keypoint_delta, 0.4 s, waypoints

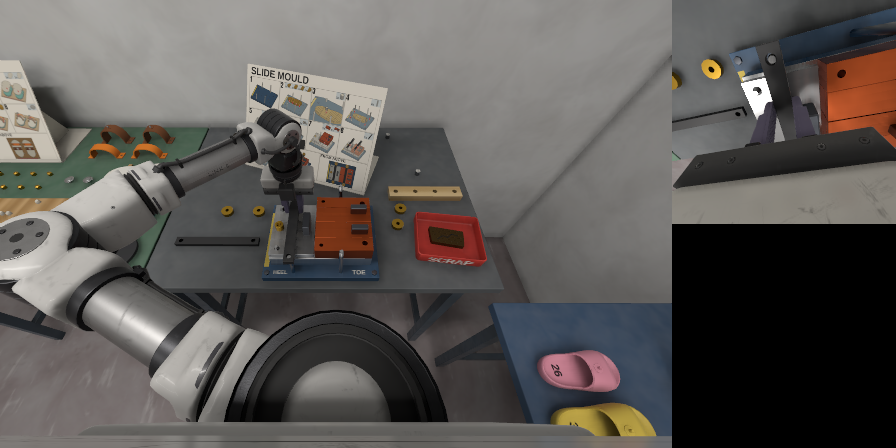R -106 528 430, -1 100 0, 100 1 0, 24. Base. Head 0 54. Camera 611, 0 81 58, 100 0 0

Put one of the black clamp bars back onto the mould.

R500505501524500498476500498 E499500
